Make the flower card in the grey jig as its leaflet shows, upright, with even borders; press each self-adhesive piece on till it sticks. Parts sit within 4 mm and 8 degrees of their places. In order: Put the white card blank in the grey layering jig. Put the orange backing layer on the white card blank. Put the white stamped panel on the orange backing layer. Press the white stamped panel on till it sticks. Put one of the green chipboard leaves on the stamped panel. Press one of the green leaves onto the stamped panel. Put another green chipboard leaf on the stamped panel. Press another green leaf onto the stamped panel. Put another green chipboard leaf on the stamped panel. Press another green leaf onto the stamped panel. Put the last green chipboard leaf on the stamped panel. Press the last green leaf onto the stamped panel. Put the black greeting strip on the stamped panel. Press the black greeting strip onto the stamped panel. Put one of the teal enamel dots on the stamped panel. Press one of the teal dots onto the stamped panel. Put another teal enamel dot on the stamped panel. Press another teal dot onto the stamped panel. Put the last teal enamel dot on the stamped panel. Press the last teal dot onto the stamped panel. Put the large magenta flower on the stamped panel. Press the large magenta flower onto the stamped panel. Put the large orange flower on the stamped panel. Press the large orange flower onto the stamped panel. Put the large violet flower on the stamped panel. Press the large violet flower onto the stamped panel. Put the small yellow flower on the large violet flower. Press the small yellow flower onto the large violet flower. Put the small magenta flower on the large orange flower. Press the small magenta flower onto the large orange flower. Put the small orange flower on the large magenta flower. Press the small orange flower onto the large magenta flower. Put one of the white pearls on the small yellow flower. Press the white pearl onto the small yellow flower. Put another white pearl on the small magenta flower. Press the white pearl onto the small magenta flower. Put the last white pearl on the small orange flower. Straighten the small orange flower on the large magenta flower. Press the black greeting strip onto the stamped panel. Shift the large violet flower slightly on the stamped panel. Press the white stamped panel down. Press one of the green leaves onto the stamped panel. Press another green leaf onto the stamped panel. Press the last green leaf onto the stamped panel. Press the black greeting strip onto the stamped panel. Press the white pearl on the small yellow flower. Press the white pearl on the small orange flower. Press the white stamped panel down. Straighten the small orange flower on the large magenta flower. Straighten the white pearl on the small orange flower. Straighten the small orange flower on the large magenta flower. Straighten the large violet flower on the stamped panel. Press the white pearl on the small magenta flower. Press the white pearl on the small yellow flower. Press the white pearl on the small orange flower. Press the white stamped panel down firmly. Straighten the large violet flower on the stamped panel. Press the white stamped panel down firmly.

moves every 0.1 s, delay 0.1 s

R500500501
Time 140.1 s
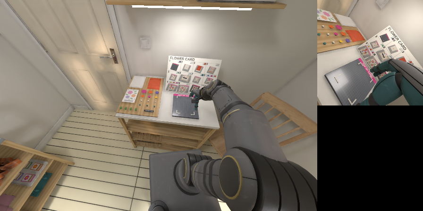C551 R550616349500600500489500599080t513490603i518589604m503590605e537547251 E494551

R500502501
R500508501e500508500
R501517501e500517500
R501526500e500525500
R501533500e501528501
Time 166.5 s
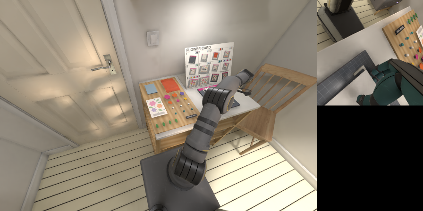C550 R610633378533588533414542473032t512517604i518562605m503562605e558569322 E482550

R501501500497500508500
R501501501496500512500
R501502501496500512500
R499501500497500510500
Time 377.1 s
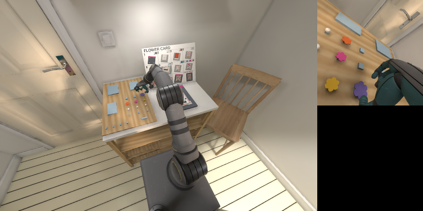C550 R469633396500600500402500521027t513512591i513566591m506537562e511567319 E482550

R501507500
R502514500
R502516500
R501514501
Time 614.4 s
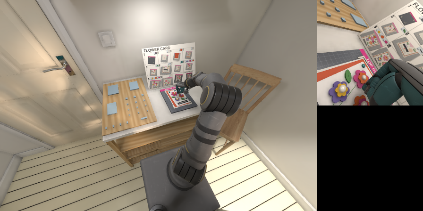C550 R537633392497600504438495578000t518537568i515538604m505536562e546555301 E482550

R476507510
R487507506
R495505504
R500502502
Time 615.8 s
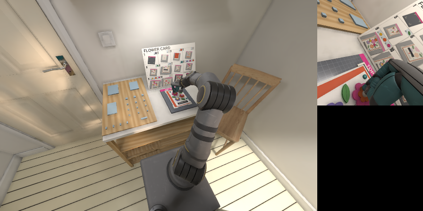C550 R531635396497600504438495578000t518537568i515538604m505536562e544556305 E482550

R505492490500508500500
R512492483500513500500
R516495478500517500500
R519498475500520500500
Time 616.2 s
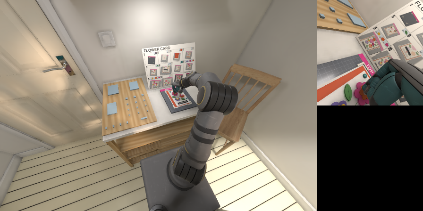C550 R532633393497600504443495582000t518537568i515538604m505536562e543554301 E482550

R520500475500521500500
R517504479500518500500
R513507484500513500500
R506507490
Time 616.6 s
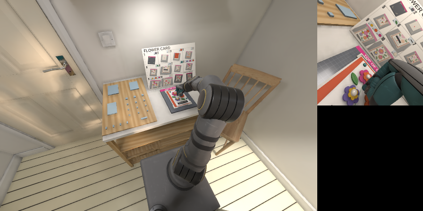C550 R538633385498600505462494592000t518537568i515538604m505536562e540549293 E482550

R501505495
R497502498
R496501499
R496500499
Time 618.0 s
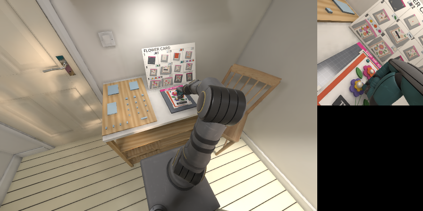C550 R538635383498600505468494595000t518537568i515538604m505536562e539549290 E482550

R497493529
R496496536
R496502534500501500500
R496507526
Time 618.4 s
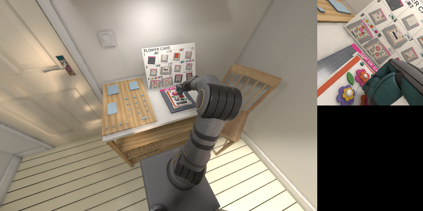C550 R536632392498600505468495594000t518537568i515538604m505536562e538550298 E482550

R497507516
R497504508
R496501503
R496500501
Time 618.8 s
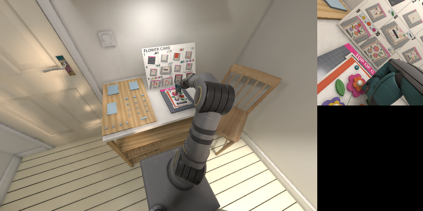C550 R537635396498600505468495595000t518537568i515538604m505536562e540553301 E482550

R496500500
R496500500
R496500499
R496500499
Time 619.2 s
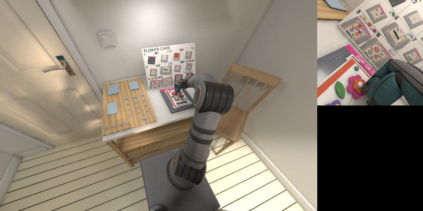C550 R535635396498600505469495595000t518537568i515538604m505536562e540553301 E482550

hold
hold
hold
hold
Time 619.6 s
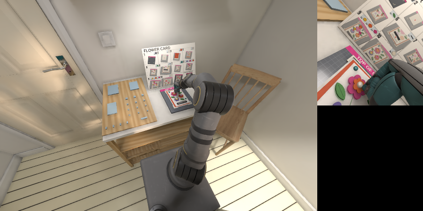C550 R534635396498600505469494595000t518537568i515538604m505536562e540553301 E482550

R501500501
R504499501
R510496498
R517492495
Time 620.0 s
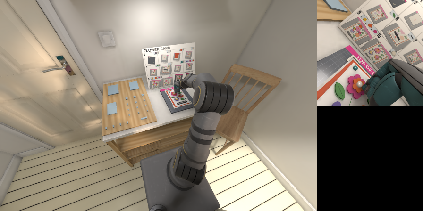C550 R535635396498600505469495595000t518537568i515538604m505536562e540553301 E482550

R526492491
R532496488
R530503488
R523507491
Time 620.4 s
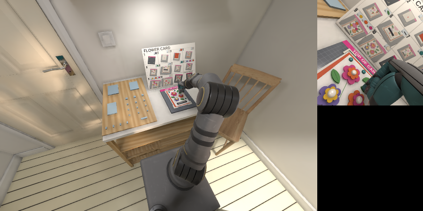C550 R543633393498600505469494595000t518537568i515538604m505536562e542552298 E482550

R513507494
hold
R500502498
R498501499
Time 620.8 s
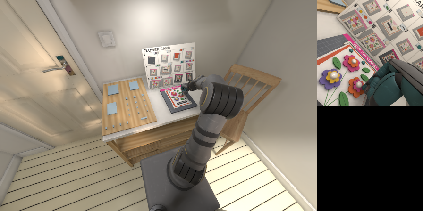C550 R547635391498600505468494595000t518537568i515538604m505536562e544552298 E482550

R497500499
R496500499
hold
hold
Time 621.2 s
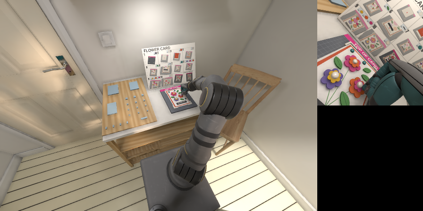C550 R546635391498600505469494595000t518537568i515538604m505536562e543552297 E482550

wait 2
R501500501
R502499501500499500500
R497495500500495500500
R490491497500490500500
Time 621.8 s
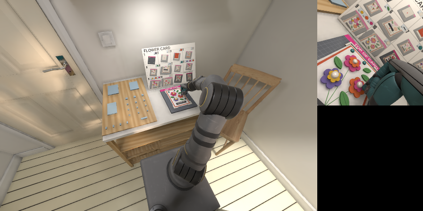C550 R546635391498600505468494595000t518537568i515538604m505536562e543552297 E482550

R481491494500484500500
R475496492500480500500
R477505493500482500500
R482513495499487500500
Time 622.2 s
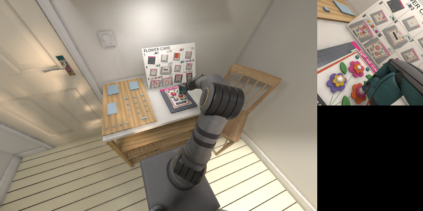C550 R542632390498600505455494589000t518537568i515538604m505536562e543552297 E482550

R490514497499492500500
R495512499
R499508500
R500506500
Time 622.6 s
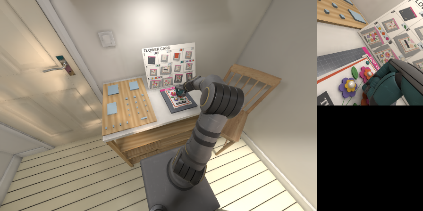C550 R537636388497600504445495583000t518537568i515538604m505536562e545553298 E482550

R500505500
R500505500
Ri500502501
R500505500500500500500
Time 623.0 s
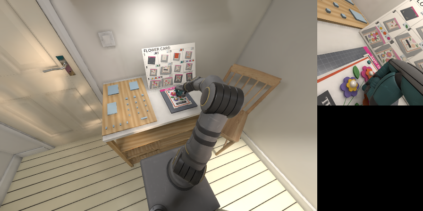C550 R537637388497600504445495583000t518537568i515538604m505536562e545553299 E482550

hold
Ri499503501
hold
Ri499504501
Ri499505501
hold
hold
Ri499504501
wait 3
R500503500
R500501500i499506502
R500499500i499505501
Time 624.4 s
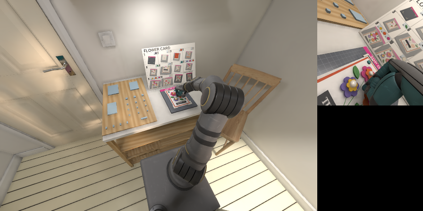C550 R535636391497600505445494583000t518537568i515538604m505536562e543552302 E482550

R501496500i499506502
R503493502i499506501
R507491503
R509493504i500499500
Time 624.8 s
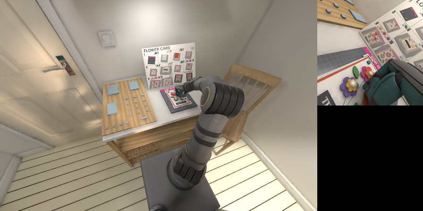C550 R537636388497600504445495583000t518537568i514542605m505536562e545553298 E482550

R511497504i500498500
hold
hold
R502500501
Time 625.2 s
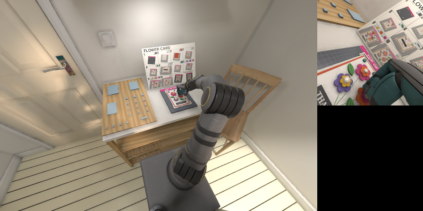C550 R540635389497600504445495583000t518537568i514540604m505536562e545553299 E482550

hold
hold
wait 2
R501500501
R502499501
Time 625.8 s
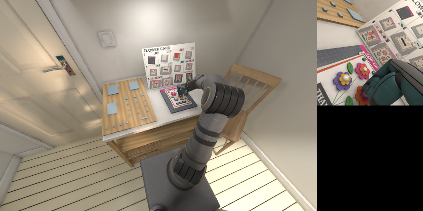C550 R541635389497600504445495583000t518537568i515539604m505536562e546553299 E482550

hold
hold
R501500500
hold
hold
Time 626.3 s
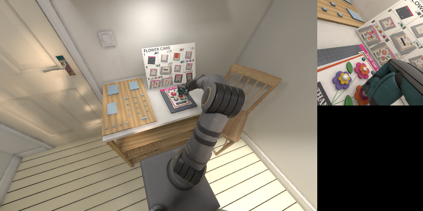C550 R541635389497600504445495583000t518537568i515539604m505536562e546554299 E482550

hold
R499500500
R497500499
R492499498
R488499497
R488502497
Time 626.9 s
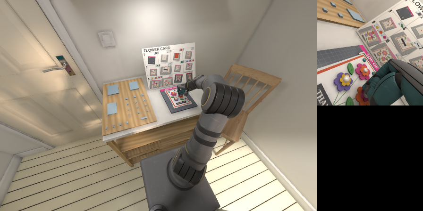C550 R540635389497600504445495583000t518537568i515539604m505536562e545553299 E482550

R492506497
R496507499
R498507500
R499507500
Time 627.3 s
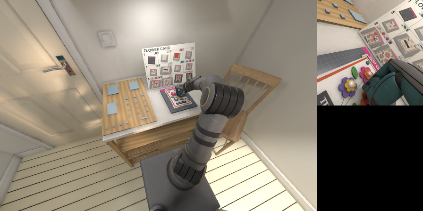C550 R537636388497600504445495583000t518537568i515539604m505536562e545553298 E482550

R500506500
R500506500
R500507500
hold
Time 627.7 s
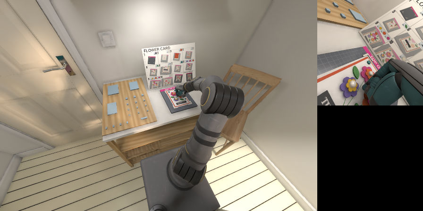C550 R535636391497600505445494583000t518537568i515539604m505536562e543552302 E482550

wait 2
R500508499i500503501
R500510499
R500511499
R500513499i499503501
Ri499504501
hold
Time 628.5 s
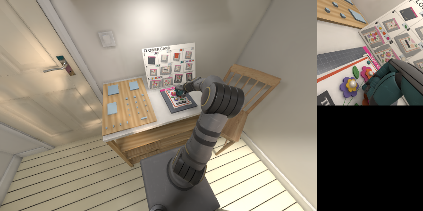C550 R533638391497600506444494583000t518537568i515538604m505536562e542554302 E482550

hold
Ri499507502
hold
hold
Ri499508502
Ri499506502
hold
hold
Ri499506502
Ri499507502
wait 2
R500510500
R500508500i499508502
R500505500
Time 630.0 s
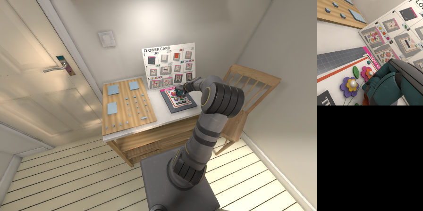C550 R533637392497600505444494583000t518537568i515539604m505536562e542554302 E482550

R500502500i498508502
R500499500i498508502
R500497500i498509502
R500497501
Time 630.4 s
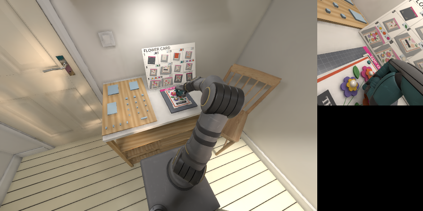C550 R535636391497600505445494583000t518537568i514540605m505536562e543552301 E482550

Ri499506501
Ri500498500
R500499500i501497499
Ri501497499
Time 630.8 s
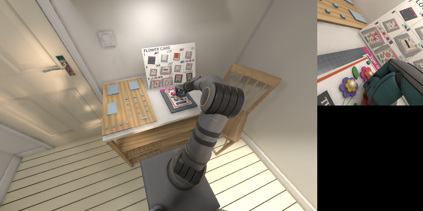C550 R537636388497600504445495583000t518537568i514544606m505536562e545553298 E482550

Ri500498499
R500499500
R500491500
R498484502
R487485508
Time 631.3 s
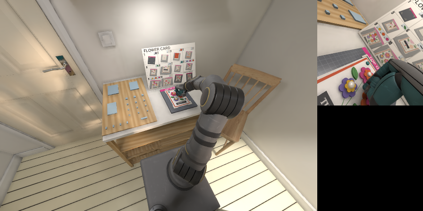C550 R537635388497600504445495583000t518537568i514540604m505536562e544553298 E482550

R475491516
R464496522
R461500524
R468507519
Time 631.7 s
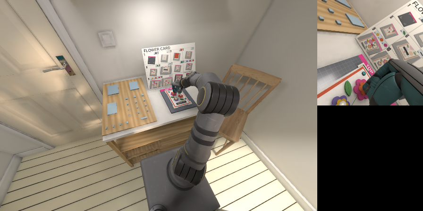C550 R530632393497600504445495583000t518537568i514540604m505536562e542553299 E482550

R479515513
R490516507
R496514503
R499511501
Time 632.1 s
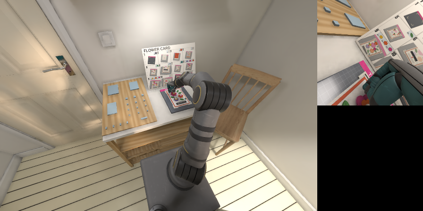C550 R523635397497600504445495583000t518537568i514540604m505536562e541555304 E482550

R500509500
R500506500i499503501
hold
hold
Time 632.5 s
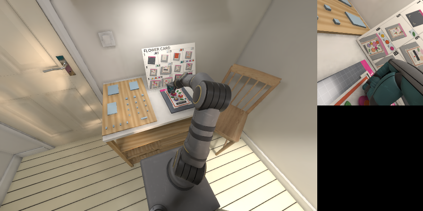C550 R521636400497600505445494583000t518537568i515540604m505536562e540555308 E482550

Ri499503501
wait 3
R500503500
R500501500
R500498500i500503501
R500496500
hold
Ri500498500
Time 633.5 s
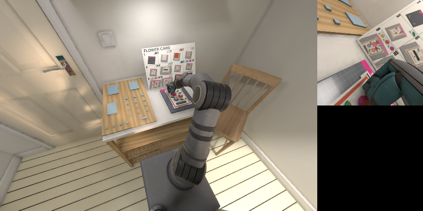C550 R523637397497600504445495583000t518537568i515541605m505536562e541556305 E482550

Ri500499500
Ri500498500
hold
hold
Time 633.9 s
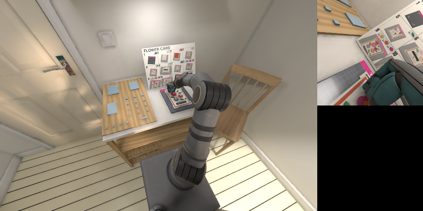C550 R523636397497600504445495583000t518537568i514541605m505536562e541556305 E482550

R500491500
R502484501
R513484508
R525490515
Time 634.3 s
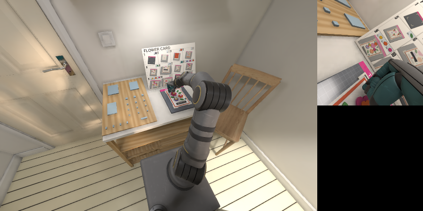C550 R523634397497600504445495583000t518537568i515540604m505536562e541555304 E482550

R536496521
R540499523
R541500523
R540502522
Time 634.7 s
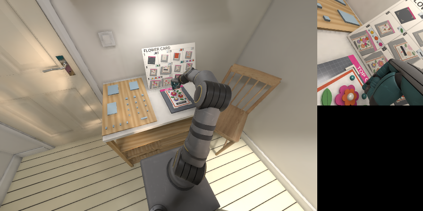C550 R530632401497600504445495583000t518537568i515539604m505536562e544558307 E482550

R532509517
R520515511
R510516506
R504514503
